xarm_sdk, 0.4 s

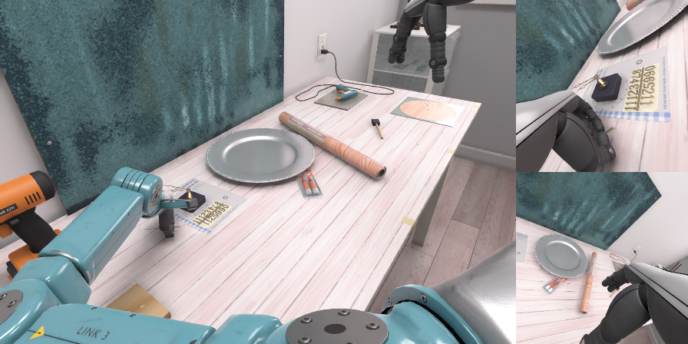R 544 -58 1102, 0 0 -100, 100 0 0, 96, tips 15 -12 123, 21 106 124, 4 106 125. L 645 401 743, 2 -4 -100, -100 -3 -2, 0, tips 18 -38 103, 19 -55 104, 6 -44 71. Camera 57 296 1254, 83 -14 -54, -19 -98 -3
right.set_servo_cartesian([543.7, -58.0, 1101.8, -180.0, 0.0, 90.0])
right.set_gripper_position(850)
right.move_thumb(15.0, -12.0, 123.1)
right.move_index(21.2, 105.6, 124.3)
right.move_middle(4.0, 106.3, 125.3)
left.set_servo_cartesian([645.0, 401.1, 743.4, -179.1, -2.3, -88.4])
left.set_gripper_position(0)
left.move_thumb(18.5, -38.0, 103.0)
left.move_index(19.5, -54.7, 104.2)
left.move_middle(6.1, -43.8, 70.6)

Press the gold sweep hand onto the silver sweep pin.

right.set_servo_cartesian([543.6, -58.2, 1102.0, -180.0, 0.0, 90.0])
left.set_servo_cartesian([646.6, 401.2, 744.6, -179.0, -2.3, -88.4])
left.move_thumb(18.3, -36.2, 104.5)
left.move_index(18.5, -57.9, 105.7)
left.move_middle(6.7, -43.2, 70.3)
